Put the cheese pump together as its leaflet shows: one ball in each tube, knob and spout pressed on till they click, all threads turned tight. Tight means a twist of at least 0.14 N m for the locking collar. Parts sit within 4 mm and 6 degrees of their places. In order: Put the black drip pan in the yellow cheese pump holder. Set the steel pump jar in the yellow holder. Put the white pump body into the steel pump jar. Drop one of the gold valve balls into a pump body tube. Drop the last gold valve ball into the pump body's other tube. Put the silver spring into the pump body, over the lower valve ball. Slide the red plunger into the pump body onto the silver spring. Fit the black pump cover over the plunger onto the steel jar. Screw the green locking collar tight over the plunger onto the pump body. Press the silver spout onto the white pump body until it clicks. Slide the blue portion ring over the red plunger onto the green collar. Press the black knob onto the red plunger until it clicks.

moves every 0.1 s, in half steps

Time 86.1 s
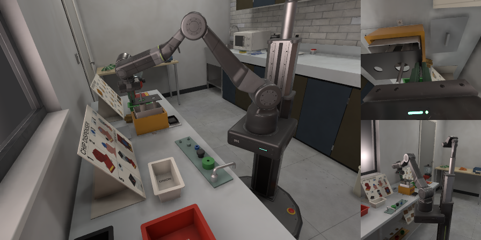C528 R421590497489595529406500465006e512502460

hold
hold
R503504499
R503512499
R503518499
R503516499
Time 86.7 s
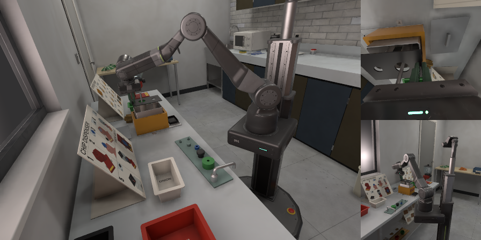C528 R421593497489595529406500465006e511503460

R503516499
R503518499
R503524499
R504528500
R504526502
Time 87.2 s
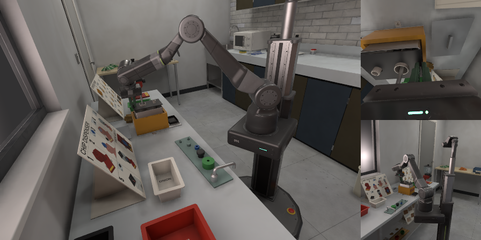C528 R421599497489595529406500465006e509504460

R502520501
R503510499
hold
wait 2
R502498501500500500514
hold
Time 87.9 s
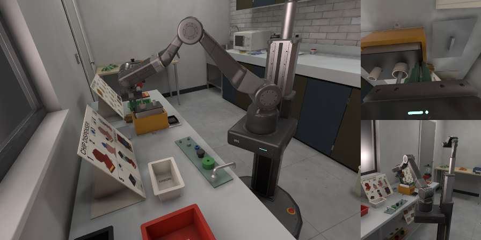C528 R421602497489595529406500465006e508506460

hold
hold
hold
hold
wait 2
R503480499
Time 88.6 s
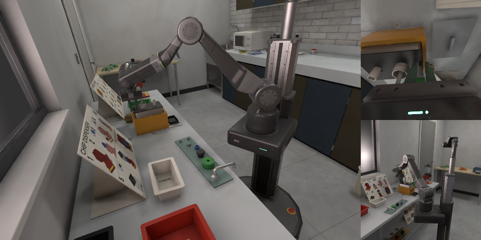C528 R421602497489595529406500465020e508506460

R508462497
R531450491
R559452480498500499540
R580470457496494498540
R585496437495490497540
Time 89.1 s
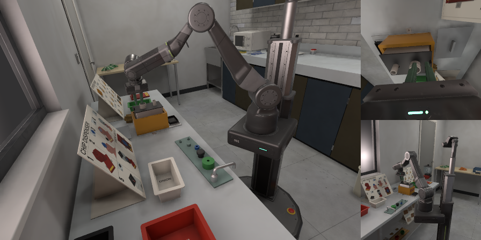C528 R431592493489595528407500463020e518495458

R584512426495488497540
R580518421493486496540
R579520419491484496522
R577522418491484496500
R577522418493486496500
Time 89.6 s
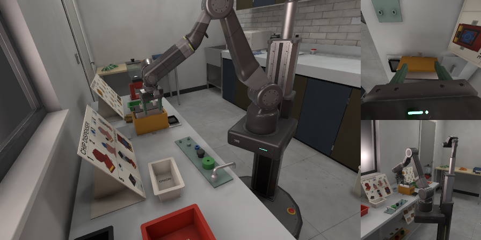C528 R454598470489597520413500450069e533486450

R579520419493486496500
R579520419492486494500
R577522418492484494500
R576522419492484494500
R579520419491486496500
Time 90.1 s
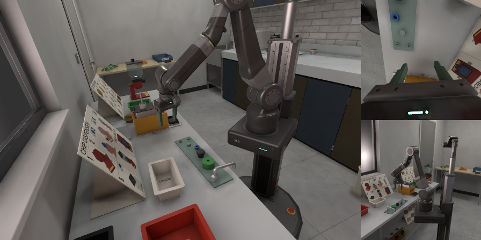C528 R475604448491599512421500439069e544480444

R579520419494486495500
R579520419494484495500
R577522418492484494500
R577522418492486494500
R577522418493486492500
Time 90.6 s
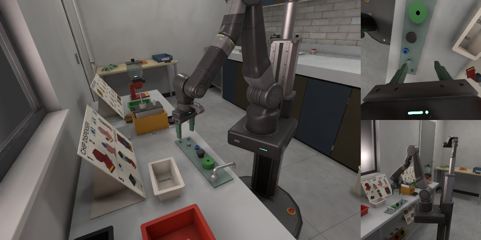C528 R495610427494600506430500428069e553478437

R579522419495484493500
R576524419494484495500
R574530423492486494500
R560546438495488493500
R542560456496492496500
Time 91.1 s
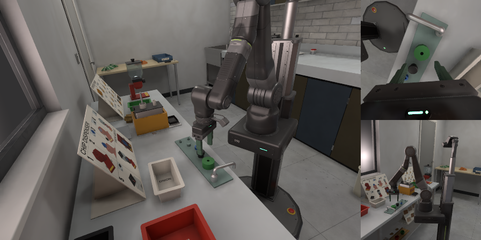C528 R513619408499600501440500420069e557479427

R521558475497496496500
R507542490
R501520498
hold
hold
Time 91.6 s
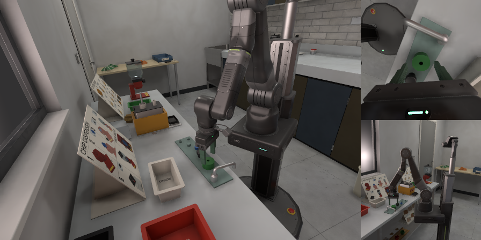C528 R515627406500600500441500419069e551484419

hold
R502500501
R502508501
R502522501
R500530500
R500530500
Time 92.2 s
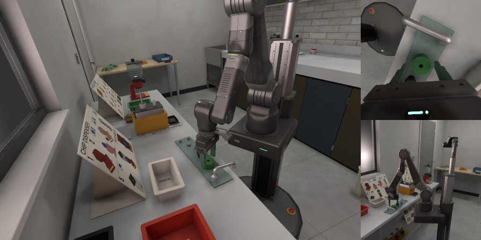C528 R515631406500600500441500419069e548486416

R500522500
R502510501
hold
hold
R502498501499500502460
R502498501499500502460
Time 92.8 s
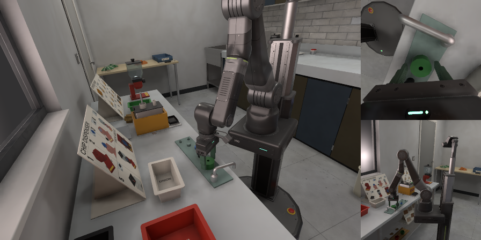C528 R515634406500600500441500419069e546488414

R502500501500500500460
hold
R502500501500500500460
R502498501500500500490
R502490501500500500490
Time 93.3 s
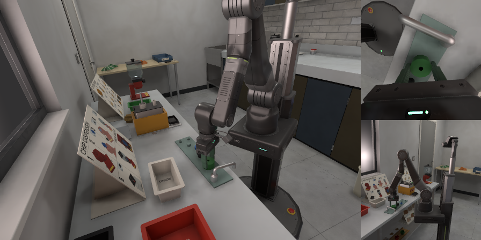C528 R515633406500600500441500419052e546488414

R500474500500500500490
R499452502
R497428505
R489414517
R477410533500498500500
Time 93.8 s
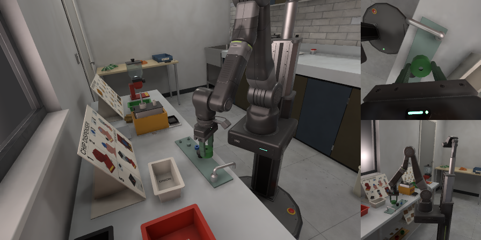C528 R514619407500600500441500419052e556480425

R462422550
R447444565
R437460576
R434466579502498501500
R436466580
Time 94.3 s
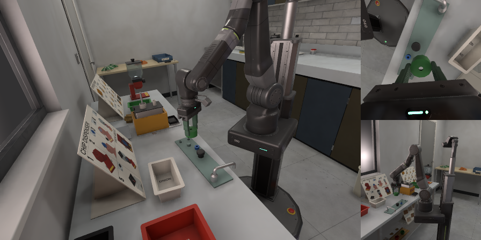C528 R498603426500600499442500418052e559476439

R436466580502498501500
R436466580
R434468579502498501500
R434468579
R436468580500498500500
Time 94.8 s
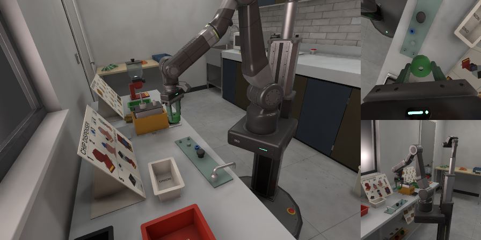C528 R480594447500600500443500418052e553477446

R436466580500496500500
R436466580
R437466578
R437466578502498501500
R437464578
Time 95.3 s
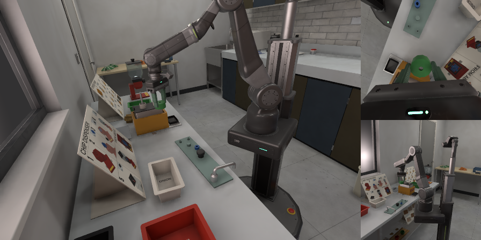C528 R463585468500600500445500416052e543480453

R439464577
R439466577
R437466578502498501500
R437466578
R438466579500498500500
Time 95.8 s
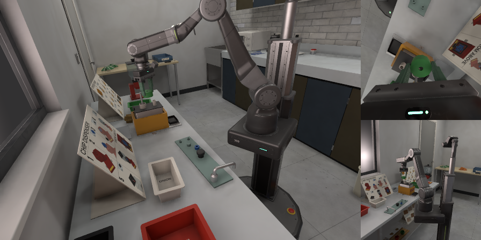C528 R445576489500600500446500416052e530487461

R440468575
R446472569499498502500
R457482555
R473496536
R487502518502500501500
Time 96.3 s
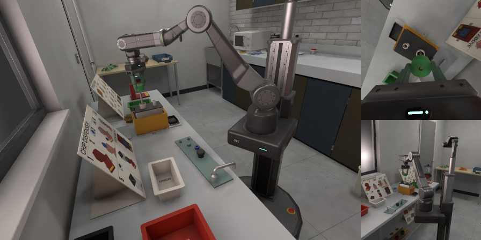C528 R433572503500600499447499415052e519496469

R496500507
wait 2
R501500498
hold
R501500498
R501500498
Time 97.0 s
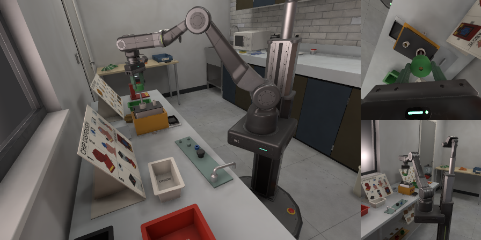C528 R433573504500600500447500415052e518497470

hold
hold
hold
R504512497
R504526497
R504538497
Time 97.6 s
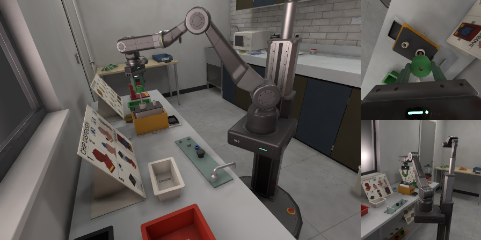C528 R433576503500600500447500415052e517498469

R504540500
R504532500
R503524499
R503528499
R503536499
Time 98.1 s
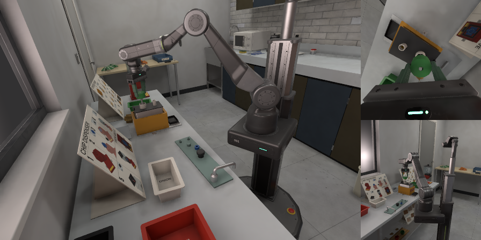C528 R433585503500600500447500415052e516499470

R503542499
R503542499
R504538500
R502530501
R503528499
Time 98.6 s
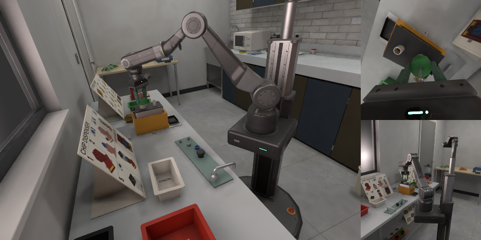C528 R433593503500600500447500415052e513501470

R503536499
R503536499
hold
hold
hold
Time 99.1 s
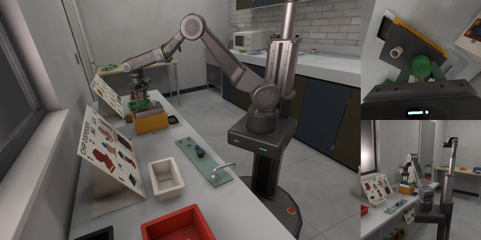C528 R433599503500600500447500415052e512503471

hold
hold
R504496500
R504494500
hold
hold
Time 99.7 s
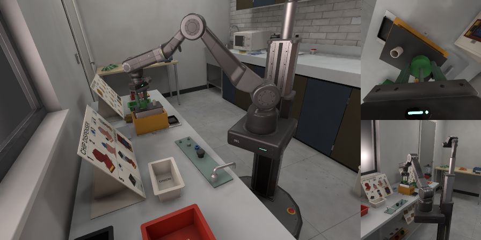C528 R433598503500600500447500415052e512503471

R503496499
R503496499500506500500
R503500499500544500500
R502500501500586500500
R502500501500606500500
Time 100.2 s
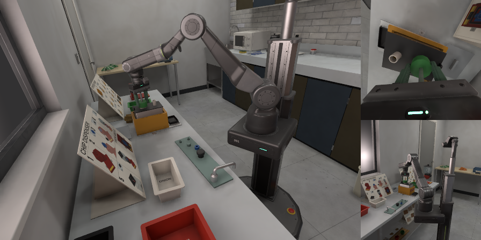C528 R433598503500600500424500436052e512503471

R503498499500608500500
R503498499500610500500
R503498499500610500500
R503498499500610500500
R504498500501610498500
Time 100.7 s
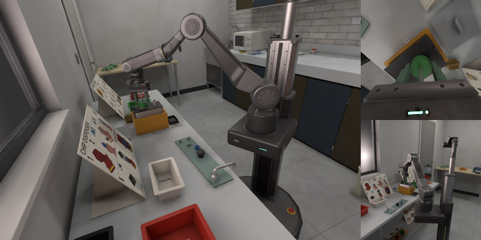C528 R433598503499600500405500530052e512502470

R504500500501610498500
R503500499500610500500
R503498499500610500500
R503496499500610500500
R503498499500610500500
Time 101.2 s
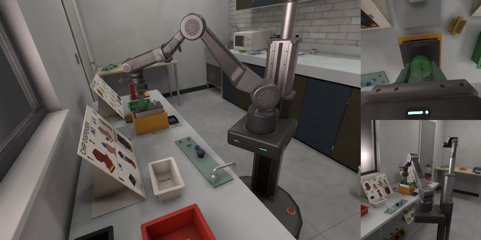C528 R433599503500600500475500597052e512503470

R503498499500610500500
R503498499497610501500
R503498499497610501500
R503498499499610502500
R503498499499610502500
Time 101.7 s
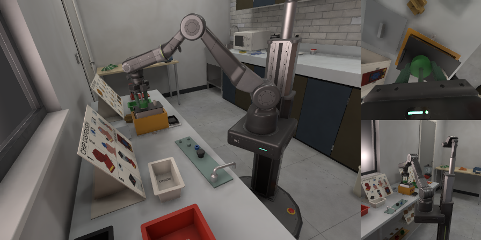C528 R433599504500600500569499572052e512503470

R501498498499610502500
R501498498499610502500
R501498498499610502500
R503498499499610502500
R503498499500610500500
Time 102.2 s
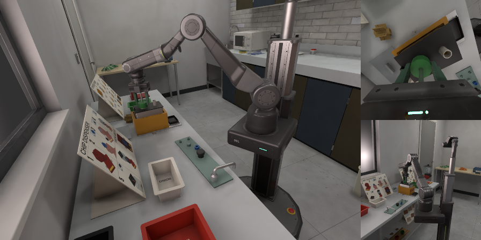C528 R433599503500600500598500480052e512503471

R503498499500610500500
R501498498500610500500
R503498499500610500500
R503498499500610500500
R503498499502602501512
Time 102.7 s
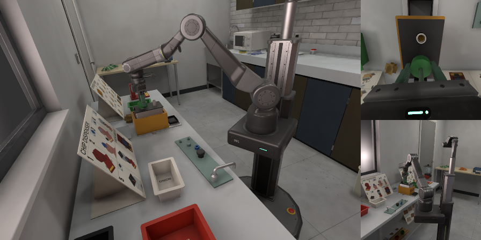C528 R433599503500600499535499406052e512503471

R503498499502566501500
hold
R502496501500504500500
hold
hold
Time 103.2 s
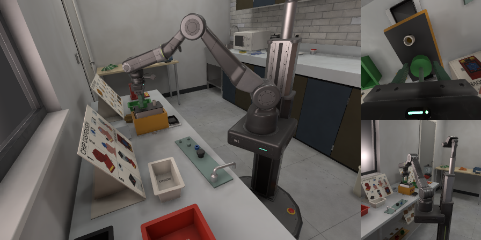C528 R433599503500600500506500400064e512503471

R503500499500492500500
R503500499500454500500
R503498499500410500500
R503498499500390500500
R503498499500386500500
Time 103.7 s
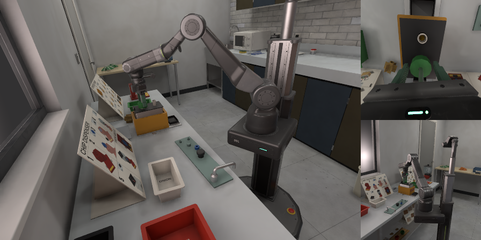C528 R433599503500600500556500417064e512503471

R503498499500386500500
R503498499500386500500
R502498501500388500500
R502498501500388500500
R501498498500386500500
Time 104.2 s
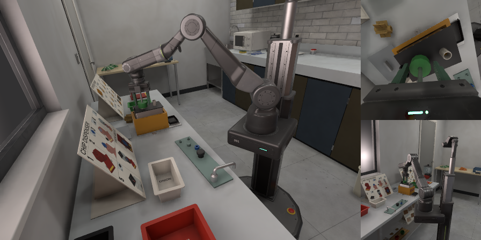C528 R433599504500600500600500507064e512503471

R501498498499386502500
R503498499499386502500
R504498502500386500500
R503500499500386500500
R503500499500386500500
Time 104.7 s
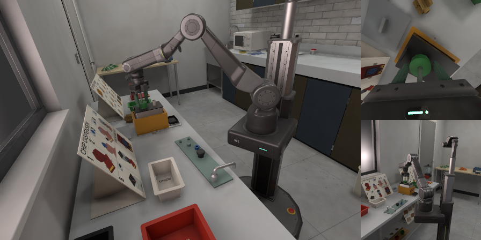C528 R433599503500600500553500585064e512503471

R503498499502386501500
R503498499502386501500
R503498499500388500500
R502498501500388500500
R502498501500386500500
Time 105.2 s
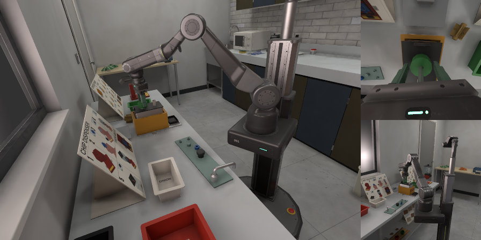C528 R433599503500600500444500583064e512503471

R503498499500394500500
R503498499500432500500
hold
hold
R501498498500500500460
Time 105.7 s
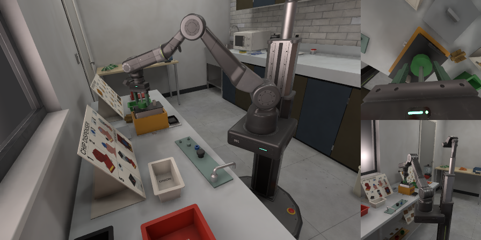C528 R433599503500600500411500545064e512503471

R501498498500500500460
R503498499502500501460
hold
R503498499
R503500499500500500490
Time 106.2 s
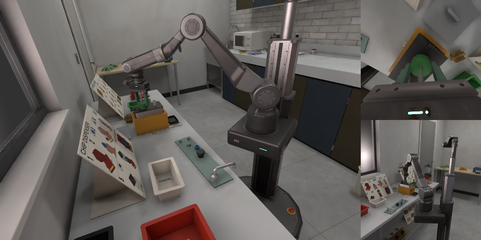C528 R433599503500600500410500545052e512503470

R503500499500508500490
R503500499500548500490
R503500499500590500500
R503500499500608500500
R503500499500612500500
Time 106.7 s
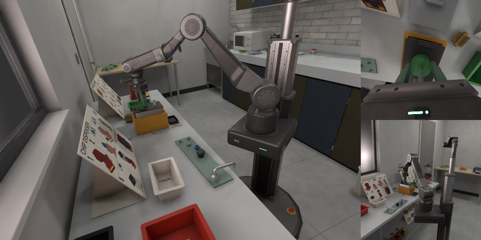C528 R433599503500600500438500578052e512503470

R503500499500614500500
R502500501500614500500
R502500501500614500500
R502500501500614500500
R503500499500614500500
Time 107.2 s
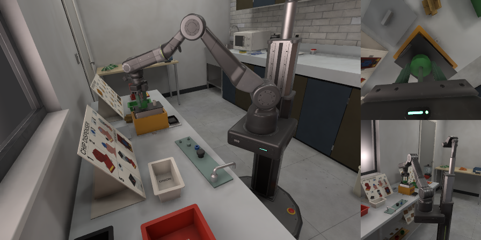C528 R433599503500600500546500589052e512503471

R503500499500614500500
R503500499500614500500
R502500501500614500500
R502500501500614500500
R504500502500614500500
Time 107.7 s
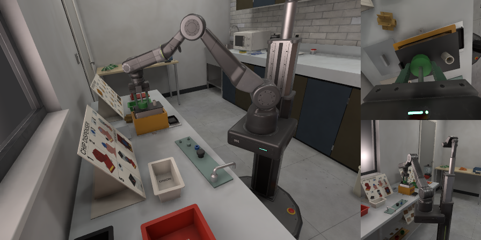C528 R433599503500600500600500504052e512503471

R504500500500614500500
R503500499500614500500
R503500499500612500500
R503500499500612500500
R503500499500614500500
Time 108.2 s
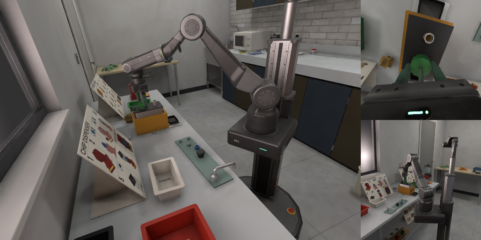C528 R433599504500600500554500416052e512503471

R503500499500606500500
R504500497500568500500
R504500497500526500500
hold
hold
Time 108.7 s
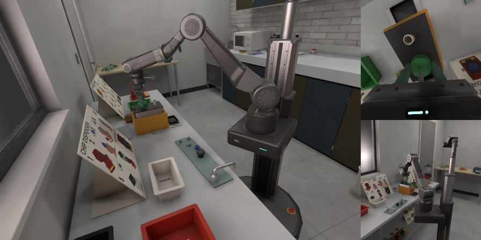C528 R433599503500600500506500400052e512503470

R503500499500500500512
hold
hold
hold
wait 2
R503496499500492500500
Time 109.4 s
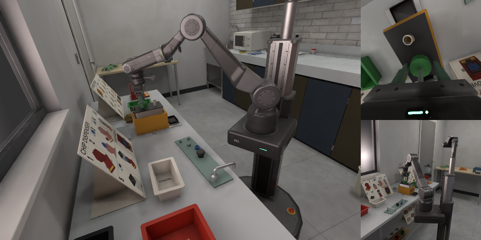C528 R433599503500600500506500400064e512503470

R503498499500456500500
R503498499500416500500
R502498501500398500500
R502498501500394500500
R503498499500394500500
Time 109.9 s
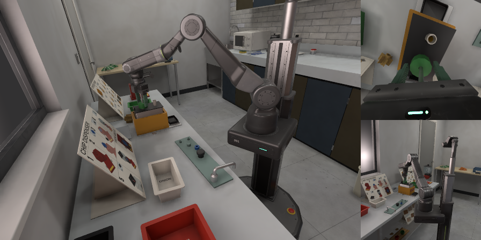C528 R433599503500600500576500435064e512503471

R503498499500394500500
R503498499500394500500
R502498501500392500500
R503498499500392500500
R503498499500394500500
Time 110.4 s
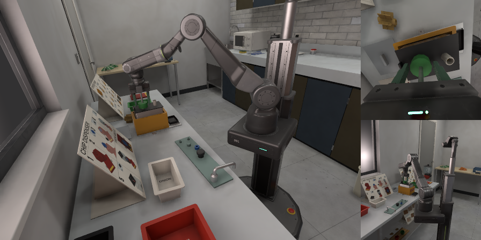C528 R433599503500600500596500527064e512503471

R503498499500394500500
R503498499500394500500
R503500499500394500500
R501500498500394500500
R500498500500394500500
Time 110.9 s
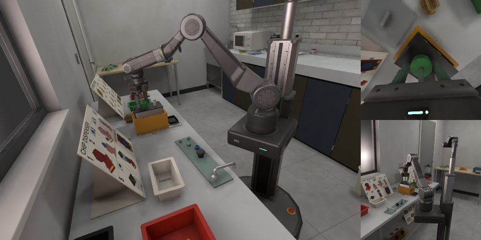C528 R433599503500600500532500595064e512503471

R502498501500394500500
R504498500500394500500
R503498499500394500500
R501498498500392500500
R503498499500392500500
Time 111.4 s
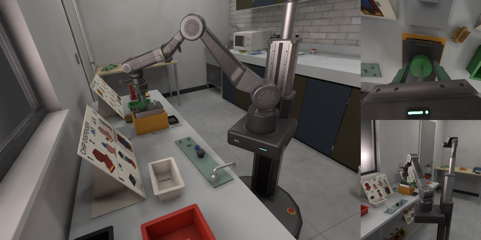C528 R433599503500600500438501579064e512503471

R503498499502394501500
R502498501501394503500
R503498499500394500500
R503498499500402500500
R503498499500438500500
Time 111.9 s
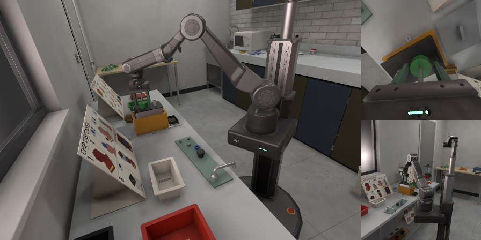C528 R433599503500600500400500499064e512503471

R502498501500476500500
hold
R503500499500500500496
hold
hold
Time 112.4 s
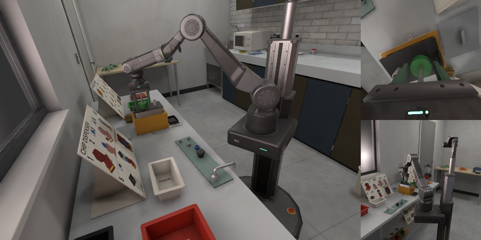C528 R433599503500600500400500494064e512503471

hold
R503498499500500500496
hold
R500498500500500500496
hold
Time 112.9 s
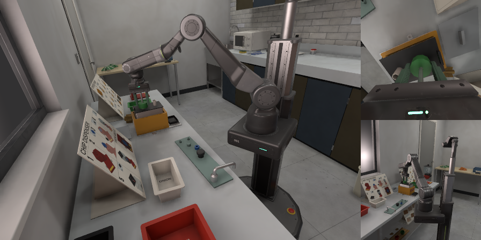C528 R433599503501600500400501494052e512503471

R503498499499500502496
R503498499
R503498499500508500500
R503498499500546500500
R503498499502586501500
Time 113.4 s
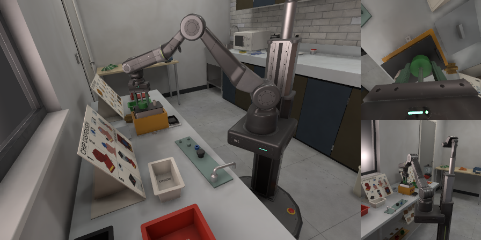C528 R433599503500600500401500516052e512503471

R503498499500604500500
R503498499500608500500
R502498501500610500500
R503498499500610500500
R503498499500610500500
